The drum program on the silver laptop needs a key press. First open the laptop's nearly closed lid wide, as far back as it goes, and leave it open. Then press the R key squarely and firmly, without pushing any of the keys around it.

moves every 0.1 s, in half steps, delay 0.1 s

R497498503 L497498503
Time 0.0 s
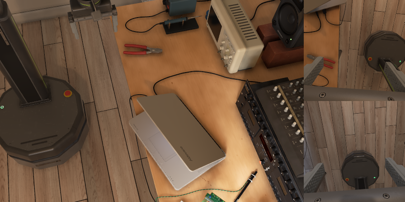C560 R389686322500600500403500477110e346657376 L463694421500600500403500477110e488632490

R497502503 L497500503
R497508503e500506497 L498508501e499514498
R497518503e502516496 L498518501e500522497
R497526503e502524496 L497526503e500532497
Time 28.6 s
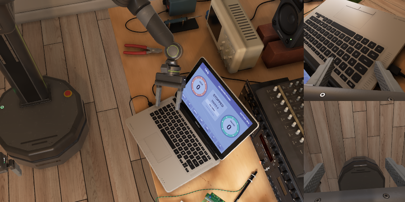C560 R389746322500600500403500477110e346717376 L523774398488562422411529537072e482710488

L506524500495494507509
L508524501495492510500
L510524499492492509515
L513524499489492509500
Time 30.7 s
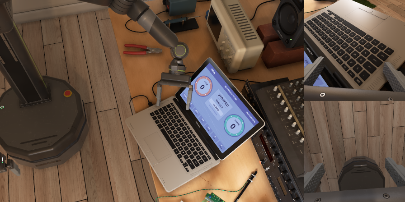C560 R388746322500600500403500477110e346716376 L528774398487556418405518527106e482714482

hold
hold
L503522500493498501500
L499518498496500498500
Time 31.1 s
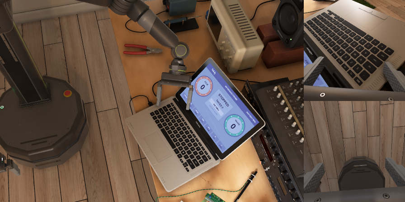C560 R388746322500600500403500477110e346716376 L528774398487556418405518527106e482714482

L496508498496500498500
L490498498497502497500
L485486495497504497500
L477474491499504498500
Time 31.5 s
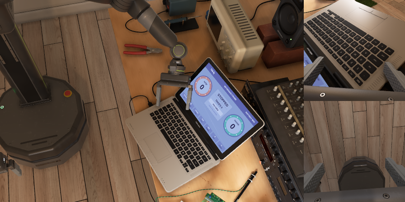C560 R390746322499600500403500477110e346716376 L527774398489558419406521528109e482711486

L483466483508494503500
R494498502 L493472480520486511500
L499480474524482516500
L501488470524478516500
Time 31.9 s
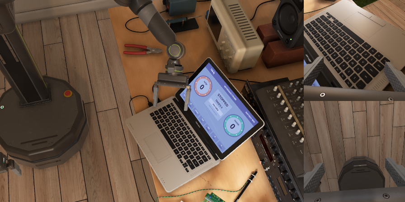C560 R389746322500600500403500477110e346717376 L525768393490565425404513524109e485706485

R498500501 L498494470523476514500
L492496472525476513500
L491500474525476513500
L493504477523476512500
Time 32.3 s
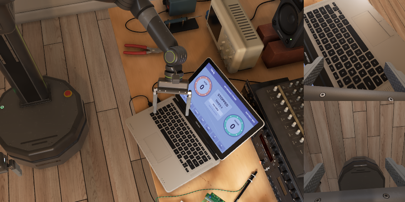C560 R389746322500600500403500477110e346717376 L524768386495579439400498505109e486707478

L493506477525474510500
L492508478523474509500
L490508479522474507500
L489506481523474509500
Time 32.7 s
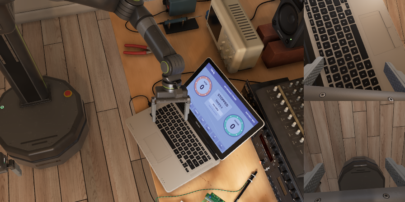C560 R389746322500600500403500477110e346717376 L523770380500589454402492484109e485713469

L487504479523472509500
L486504481524472506500
L486502483521476506500
L485498486518480506500
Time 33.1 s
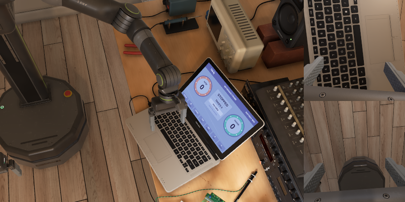C560 R389746322500600500403500477110e346717376 L521771376502595468407491465109e483717456

L484496490517482504500
L485496492513486502500
L490496495507494502500
hold
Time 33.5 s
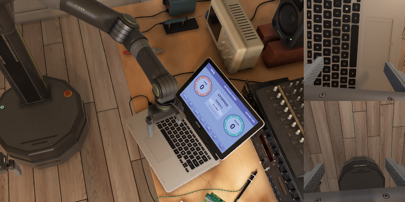C560 R389746322500600500403500477110e346717376 L518771373502598480412493453109e481719449

L497498503500500500500
hold
L497500503
L497514503
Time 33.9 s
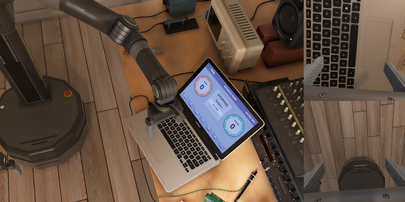C560 R389746322500600500403500477110e346717376 L518771374502598480412492453109e481719449

L495528504
L495528504
L497518503
L497512503
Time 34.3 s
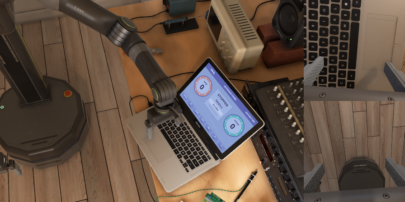C560 R389746322500600500403500477110e346717376 L518777374502598480412492453109e479721449

R497498503 L498512501
L498512501
L497514503498500501500
hold
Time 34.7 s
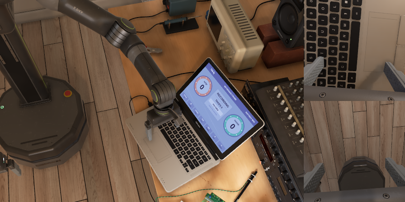C560 R388746322500600500403500477110e346717376 L518778374504598480412494453109e479722448

hold
hold
L496510501
L496502501
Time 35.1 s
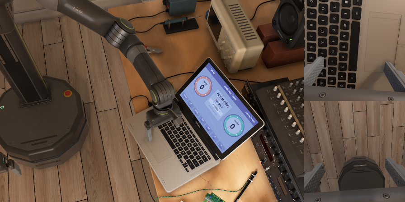C560 R389746322500600500403500477110e346717376 L518778374504598480412495453109e479722448

L497488503
L497464503
L497446503
L496460501
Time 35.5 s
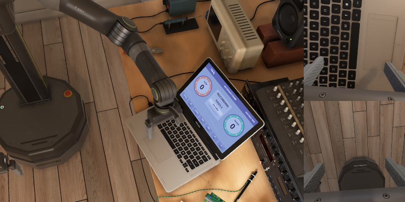C560 R389746322500600500403500477110e346717376 L518771374503598480412493453109e481719450

L496484501
L497496500
hold
hold
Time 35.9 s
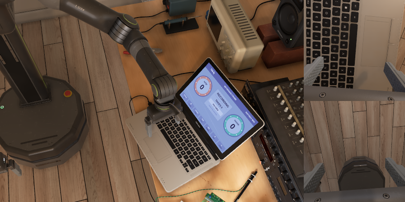C560 R389746322500600500403500477110e346717376 L518770374502598479412492453109e482718450

hold
L491456505
L481416509
L466408513
L452418518
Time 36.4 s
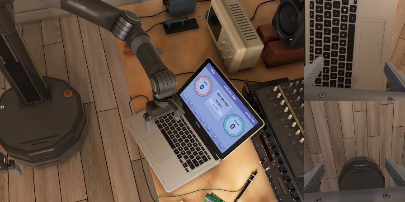C560 R389746322500600500403500477110e346717376 L514756375502598479412492453109e486712454

L439430524
L430440526
L431454528
L439468524
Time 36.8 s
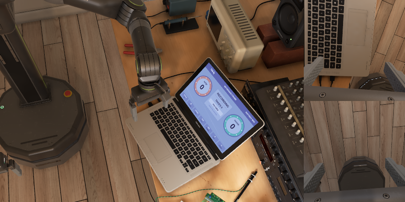C560 R389746322500600500403500477110e346717376 L502744380503598479412493453109e489704463

L452478518
L468486512
L485492507
hold
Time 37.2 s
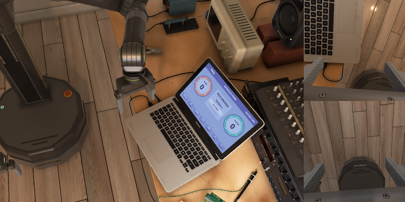C560 R389746322500600500403500477110e346717376 L493740383502598479412492453109e490702466

L497498503
hold
hold
hold
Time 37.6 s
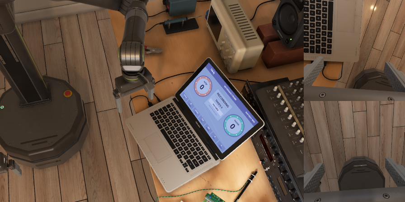C560 R389746322500600500403500477110e346717376 L493740383502598479412492453109e490701466

hold
hold
hold
hold
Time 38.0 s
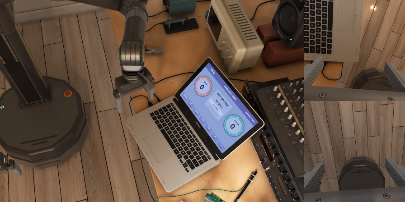C560 R389746322500600500403500477110e346717376 L493740383502598479412492453109e490701466

done
